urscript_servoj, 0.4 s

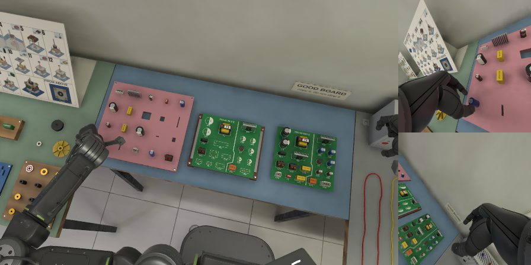R joints 153 59 -121 121 103 -69 44, 439 -199 357, 0 0 -100, 97 26 0, 29, tips 13 10 104, 12 68 105, 6 37 63, -8 34 56, -18 32 50. L joints 101 105 -118 120 42 -62 74, 374 521 53, 0 0 -100, -72 -70 0, 13, tips 12 -21 105, 13 -58 105, 5 -36 62, -8 -34 55, -18 -33 50. Torso joints 668. Base. Camera 152 145 1009, 31 7 -95, 22 -98 0
servoj([2.6649, 1.0296, -2.1141, 2.1119, 1.7904, -1.2049, 0.7664]) # right
rq_move(162) # right
set_thumb([0.013, 0.010, 0.104]) # right
set_index([0.012, 0.068, 0.105]) # right
set_middle([0.006, 0.037, 0.063]) # right
set_ring([-0.008, 0.034, 0.056]) # right
set_little([-0.018, 0.032, 0.050]) # right
servoj([1.7665, 1.8399, -2.0613, 2.0871, 0.7384, -1.0800, 1.2902]) # left
rq_move(213) # left
set_thumb([0.012, -0.021, 0.105]) # left
set_index([0.013, -0.058, 0.105]) # left
set_middle([0.005, -0.036, 0.062]) # left
set_ring([-0.008, -0.034, 0.055]) # left
set_little([-0.018, -0.033, 0.050]) # left
set_torso([0.668])
set_base([0.000, 0.000, 0.0000])

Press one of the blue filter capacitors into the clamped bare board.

set_middle([0.006, 0.037, 0.062]) # right
set_ring([-0.008, 0.034, 0.055]) # right
set_little([-0.018, 0.033, 0.050]) # right
servoj([1.7553, 1.8348, -2.0840, 2.0816, 0.7147, -1.0575, 1.3148]) # left
set_thumb([0.012, -0.021, 0.104]) # left
set_middle([0.005, -0.036, 0.061]) # left
set_little([-0.018, -0.033, 0.049]) # left
set_base([0.000, 0.000, 0.0001])
